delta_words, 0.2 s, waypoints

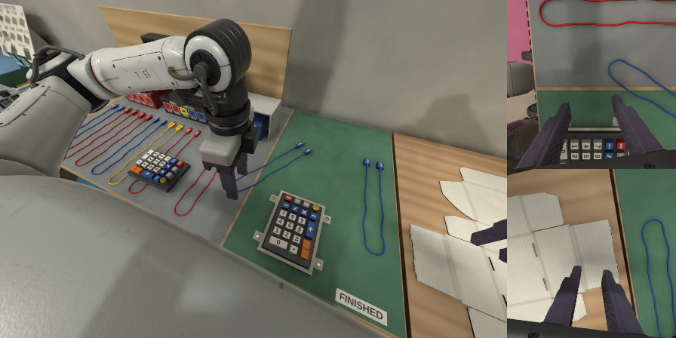R 443 331 79, 0 100 0, -71 0 70, 30. L -38 333 222, 1 100 0, 27 0 96, 59. Base. Head 25 52. Camera 458, 0 79 62, 100 0 0

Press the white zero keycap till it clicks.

R right 0 tipaway 0 open 1 L left 43 up 10 away 49 tipleft 1 B500500500
